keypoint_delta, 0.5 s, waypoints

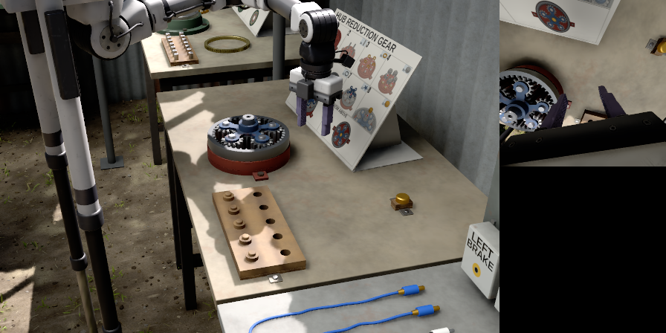R 135 594 1212, 0 100 0, 71 0 -71, 58. Base. Camera 726, -1 50 87, 100 1 0

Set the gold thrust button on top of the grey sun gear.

R606499420507501498500500505 B500500500
